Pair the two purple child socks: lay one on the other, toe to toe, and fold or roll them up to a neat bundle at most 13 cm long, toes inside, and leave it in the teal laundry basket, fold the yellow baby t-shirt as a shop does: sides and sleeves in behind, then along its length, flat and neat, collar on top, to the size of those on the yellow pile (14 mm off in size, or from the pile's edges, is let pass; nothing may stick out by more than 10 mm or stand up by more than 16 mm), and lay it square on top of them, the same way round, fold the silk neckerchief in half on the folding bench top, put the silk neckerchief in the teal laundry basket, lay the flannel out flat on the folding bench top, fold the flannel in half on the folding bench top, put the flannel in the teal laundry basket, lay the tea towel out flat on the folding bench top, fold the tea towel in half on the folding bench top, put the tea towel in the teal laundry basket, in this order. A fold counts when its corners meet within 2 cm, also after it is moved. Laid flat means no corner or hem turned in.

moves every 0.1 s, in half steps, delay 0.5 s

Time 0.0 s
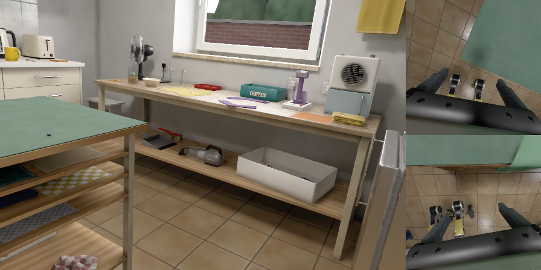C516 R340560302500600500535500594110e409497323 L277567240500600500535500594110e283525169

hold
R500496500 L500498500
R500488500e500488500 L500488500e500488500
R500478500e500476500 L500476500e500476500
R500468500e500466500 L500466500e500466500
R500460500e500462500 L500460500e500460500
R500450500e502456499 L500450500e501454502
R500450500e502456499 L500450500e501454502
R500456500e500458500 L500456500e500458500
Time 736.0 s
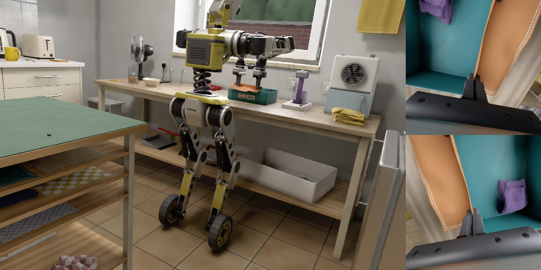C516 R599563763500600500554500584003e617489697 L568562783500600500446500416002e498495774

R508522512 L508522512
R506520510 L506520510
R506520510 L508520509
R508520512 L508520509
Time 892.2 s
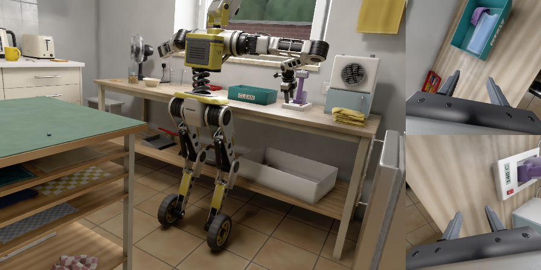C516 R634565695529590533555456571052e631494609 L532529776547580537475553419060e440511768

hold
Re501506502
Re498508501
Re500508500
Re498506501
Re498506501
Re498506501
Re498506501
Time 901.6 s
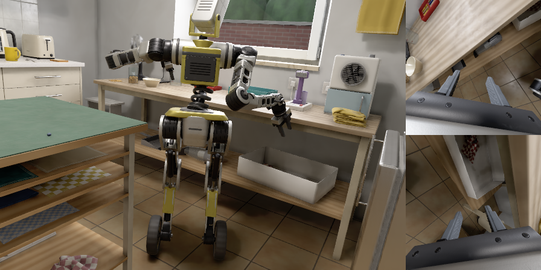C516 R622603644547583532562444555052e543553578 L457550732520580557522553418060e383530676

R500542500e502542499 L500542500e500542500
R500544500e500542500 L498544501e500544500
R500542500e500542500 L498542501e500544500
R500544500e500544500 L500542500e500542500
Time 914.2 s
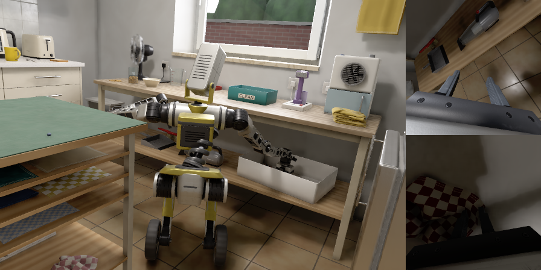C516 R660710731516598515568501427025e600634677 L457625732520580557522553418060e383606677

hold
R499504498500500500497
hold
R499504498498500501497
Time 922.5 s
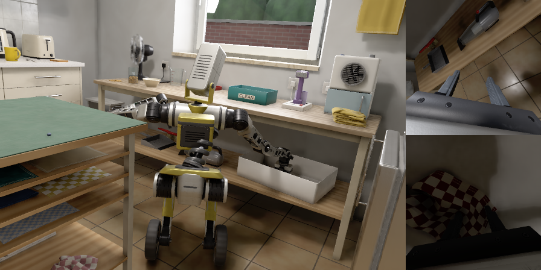C516 R658710735515597521581500442049e599634678 L457625732520580557522553418060e383606677

hold
R499504498500500503497
hold
R499504498500500500497
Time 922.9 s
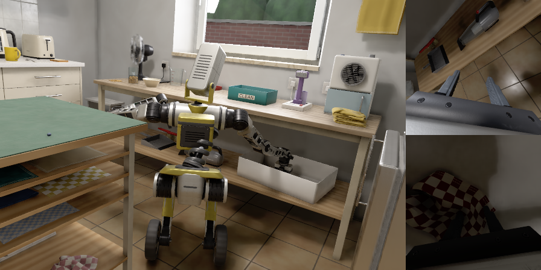C516 R658710736515597521581500442046e599633678 L457625732520580557522553418060e383606677

hold
R497504500498500501497
hold
R497504500500500500497
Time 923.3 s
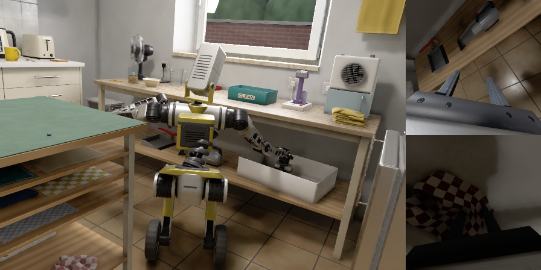C516 R658710735514597521581500442040e599633678 L457625732520580557522553418060e383606677

hold
R497504500501500502497
hold
R499504498498502501497
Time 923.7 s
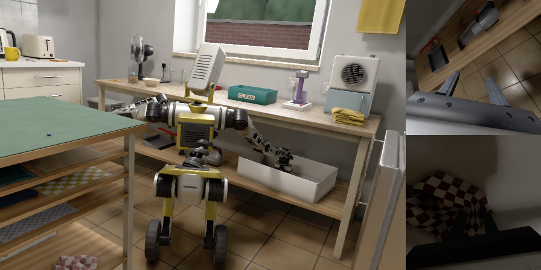C516 R658710735515597520582500442035e599633678 L457625732520580557522553418060e383606677

hold
R497504500500500500497
hold
R497504500500500500497
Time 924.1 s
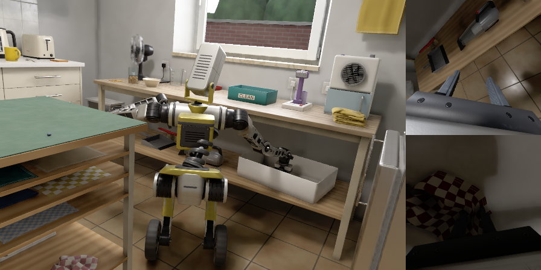C516 R658710735515597521582500442029e599633678 L457625732520580557522553418060e383606677

hold
R499504498500500503497
hold
R499504498500500500497
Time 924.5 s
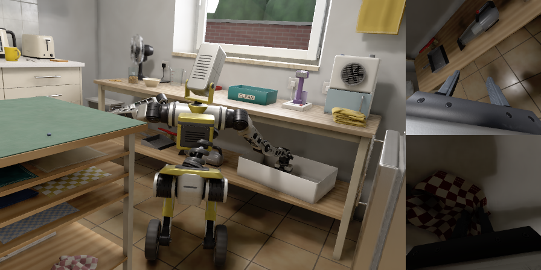C516 R657710735515597521581500442024e599634678 L457625732520580557522553418060e383606677

hold
R497504500500500500497
hold
R499504498498500501497
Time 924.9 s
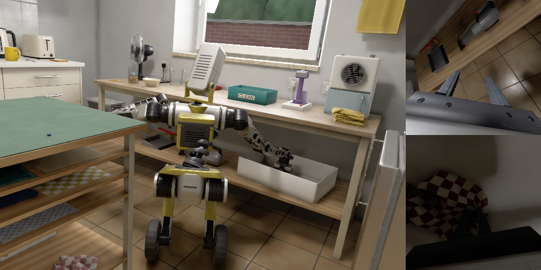C516 R657710735514597521581500442018e599633678 L457625732520580557522553418060e383606677

hold
R499504498500500500497
hold
R499504498500500500497
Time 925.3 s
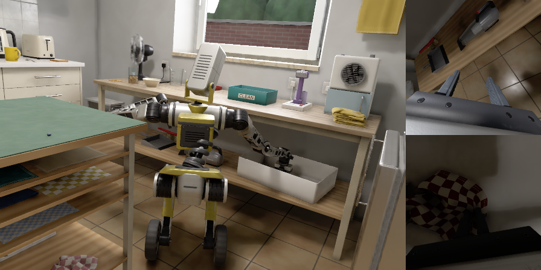C516 R657709736515597521581500442013e599634678 L457625732520580557522553418060e383606677

hold
hold
hold
hold
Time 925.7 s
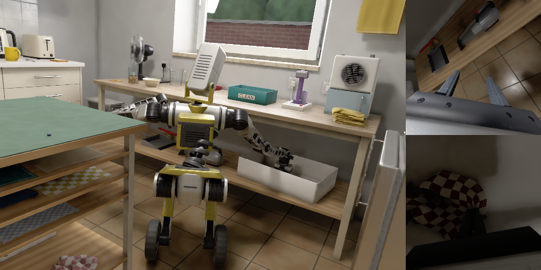C516 R657709735515597521581500442006e599634678 L457625732520580557522553418060e383606677

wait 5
R500494497497492500500
R500482494496484495500
R503468495496478493500
R502462493494472492500
R504458492494468492500
R502458490492468491500
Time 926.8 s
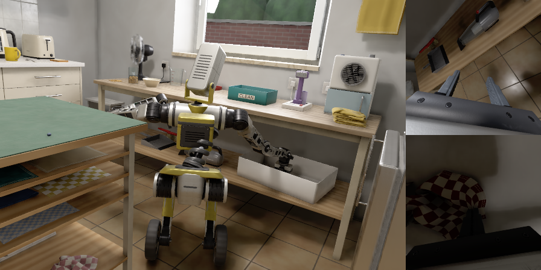C516 R657709735514597520582500443003e599634677 L457625732520580557522553418060e383606677

R501460489494466490500
R501462489494466490500
R499468490495468491500
R499472490495468491500
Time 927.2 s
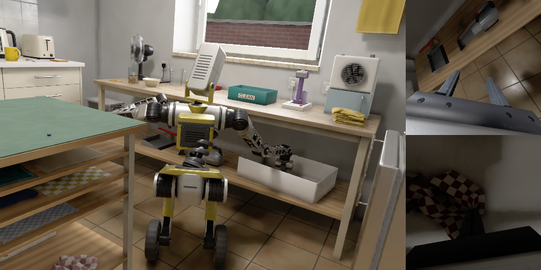C516 R658701734516597520592493461003e598638673 L457625732520580557522553418060e383606677

R497476487498468488500
R496478485500468484500
R493482485501468483500
R493482485503468482500
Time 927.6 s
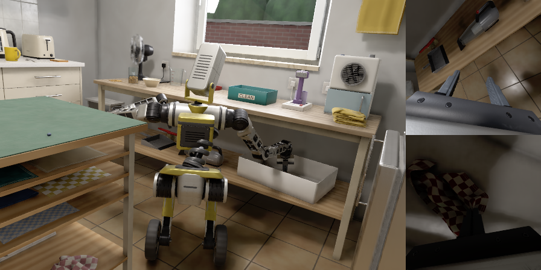C516 R658693731519596520598484485003e598641669 L457625732520580557522553418060e383606677

R493482485506470482500
R493480482506470479500
R493476480505472478500
R495472478505474478500e490516448
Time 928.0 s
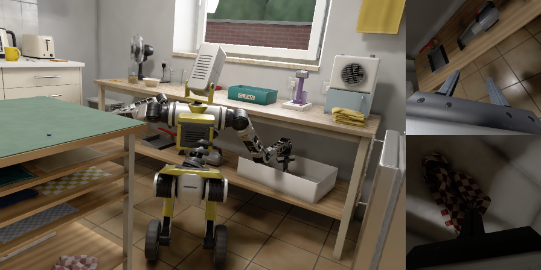C516 R657688728524594524596473509003e597645661 L457625732520580557522553418060e383606677

R498468479506476476500
R501466476506476474500
R499464472507478471500
R498464467508480472500
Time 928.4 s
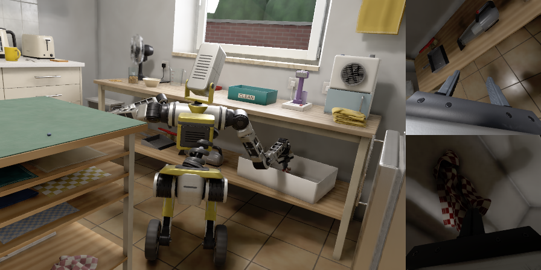C516 R655684725532589533586458528003e596649649 L457625732520580557522553418060e383606677

R497464466508484475500
R495466463506484479500
R489470457504486480500
R484472450504488483500
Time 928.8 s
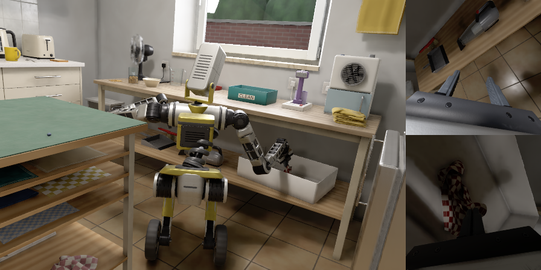C516 R655675718543578545568439541003e594651637 L457625732520580557522553418060e383606677

R480474446504490486500
R478478443502492487500
R475484443502494490500e458492438
R474492441e456492443
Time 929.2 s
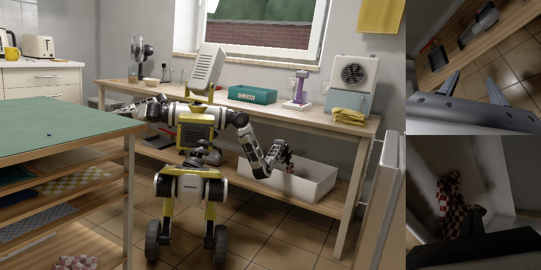C516 R653669711548570553554429545003e591651623 L457625732520580557522553418060e383606677

R473500437e456488443
R471506435497500500500e455482441
R469510432494500502500e454478442
R466514432494500505500e453474445
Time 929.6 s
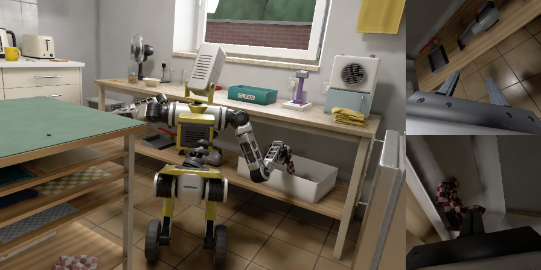C516 R648664697551564558544423546003e584649608 L457625732520580557522553418060e383606677

R464516433494500505500e450472448
R463518435493500504500
R458524428488500508500
R454530424485502510500e444460456
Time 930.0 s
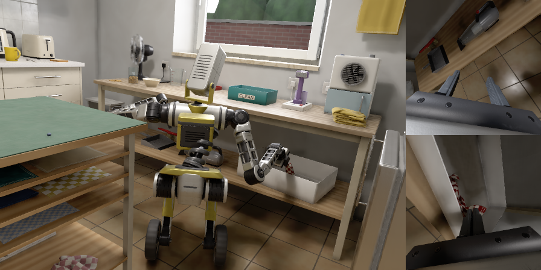C516 R642665685551565556544424548003e574646596 L457625732520580557522553418060e383606677

R452536422482502513500e431476474
R454538427482502513500e436480483
R462530443485500510500e457478484
R475522461488500508500
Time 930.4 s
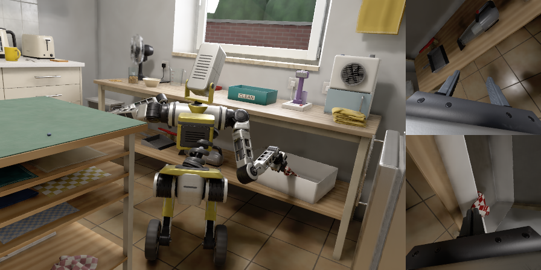C516 R634669670548570552547429552003e563639584 L457625732520580557522553418060e383606677

R488512479
R496504493497500503500
hold
R501500502
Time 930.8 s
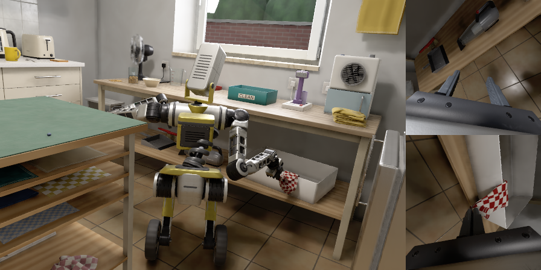C516 R624676655543580543553440559003e550633579 L457625732520580557522553418060e383606677

hold
hold
hold
hold
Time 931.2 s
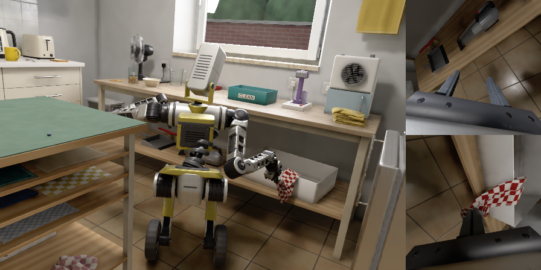C516 R622677652541582540555443561003e550632578 L457625732520580557522553418060e383606677

R500498500 L500498500
R500494500e497494500 L500494500e500494500
R500486500e497486500 L500486500e500486500
R500480500e498480501 L500480500e500478500
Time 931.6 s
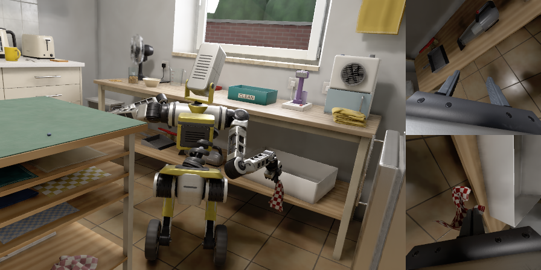C516 R622677652541582540555443561003e550632578 L457625732520580557522553418060e383606677

R500474500e498474501 L500474500e500472500
R500468500e498466501 L500468500e500466500
R500462500e500460500 L500462500e500460500
R500456500e500456497 L500456500e500458500
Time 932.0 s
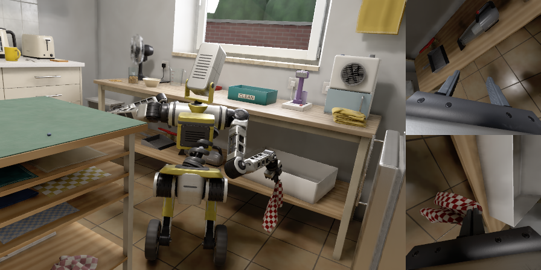C516 R622675652541582540555443561003e550630578 L457622732520580557522553418060e383605677

R500450500e502454496 L500450500e500454503
R500446500e502454496 L500446500e501454504
R500450500e502456499 L500450500e501456504
R500458500e500456500 L500458500e500458500
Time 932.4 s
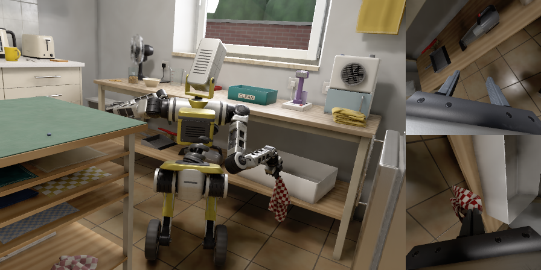C516 R622669652541582540555443561003e550623579 L457616732520580557522553418060e383598677

R500458500e500456500 L500458500e500458500
R500456500e499456498 L500458500e500456500
R500456500e499456498 L500456500e500456500
R500458500e500456500 L500456500e500456500
